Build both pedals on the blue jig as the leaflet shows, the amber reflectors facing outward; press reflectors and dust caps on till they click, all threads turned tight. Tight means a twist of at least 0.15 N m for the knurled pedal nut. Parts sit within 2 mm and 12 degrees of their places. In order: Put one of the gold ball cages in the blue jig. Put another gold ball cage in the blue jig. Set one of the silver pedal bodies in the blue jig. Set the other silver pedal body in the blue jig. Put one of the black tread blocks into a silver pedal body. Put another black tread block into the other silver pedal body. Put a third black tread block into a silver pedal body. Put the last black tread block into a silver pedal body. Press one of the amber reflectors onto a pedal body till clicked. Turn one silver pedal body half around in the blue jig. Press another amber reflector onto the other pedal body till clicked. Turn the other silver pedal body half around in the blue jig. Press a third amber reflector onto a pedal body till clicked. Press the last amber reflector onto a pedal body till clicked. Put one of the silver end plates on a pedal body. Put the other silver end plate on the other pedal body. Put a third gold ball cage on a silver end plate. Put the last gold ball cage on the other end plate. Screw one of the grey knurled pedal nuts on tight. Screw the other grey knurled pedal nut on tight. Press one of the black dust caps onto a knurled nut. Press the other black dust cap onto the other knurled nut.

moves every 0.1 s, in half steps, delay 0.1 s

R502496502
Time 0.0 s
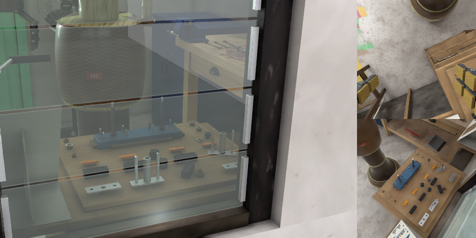C520 R370579620500600499600500501132e400435687

B502500504
B508499514
B516499529
B523498543
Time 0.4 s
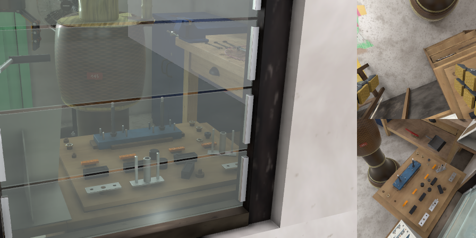C520 R373579617500600499600500503132e400435685

B529498555
R502498500 B535498565
B538499571
B539499573
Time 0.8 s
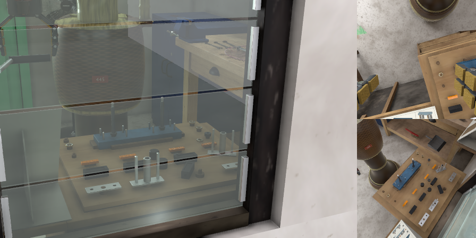C520 R394580598500600499598500519132e409435671

B538498571
B536498566
B531498558
B525499547
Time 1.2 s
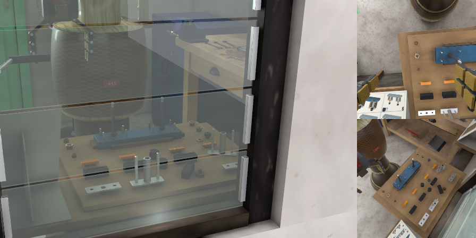C520 R423579580500600499593500538132e424435655

B518499533
B510499518
hold
hold
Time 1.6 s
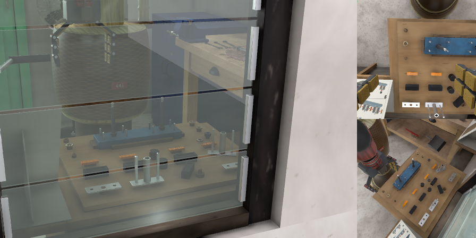C520 R436579575500600499589501545132e432435649

hold
hold
hold
hold
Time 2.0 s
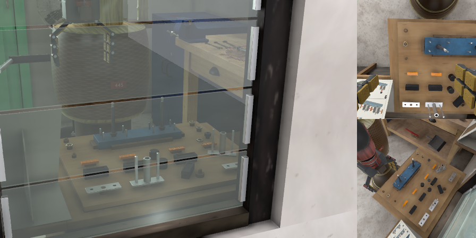C520 R436579575500600499589500545132e432435648

hold
hold
hold
R500496502
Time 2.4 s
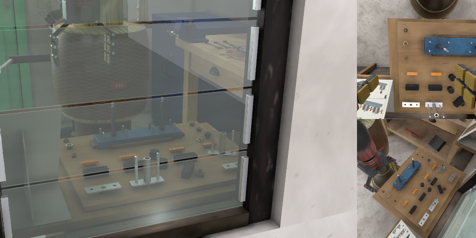C520 R436579575500600499589500545132e432435648

Re502510498
Re502514504
Re501520510
Re500522514
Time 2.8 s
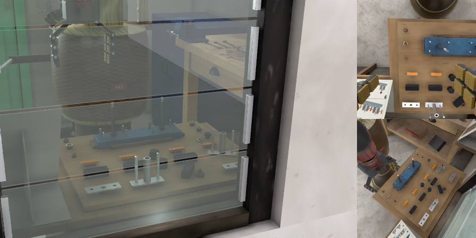C520 R436579575500600499589500545132e432436649

Re500524514
R500494502e500526514
Re500526514
Re500528514
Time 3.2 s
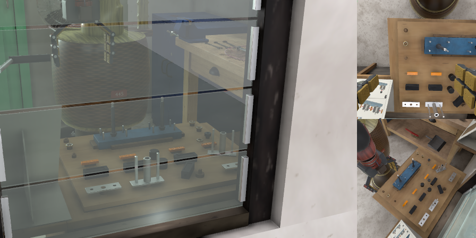C520 R436579575500600499589500545132e432440653

Re501528512
Re501528510
Re501526510
Re501526508
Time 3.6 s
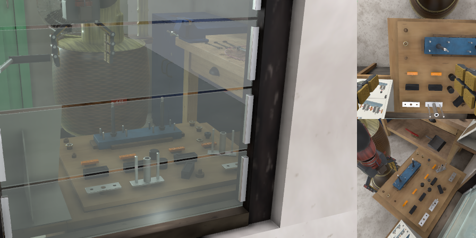C520 R436579575500600499589500545132e432445657

R500498502e501526508
Re501526508
Re501528508
R500498502e501526506
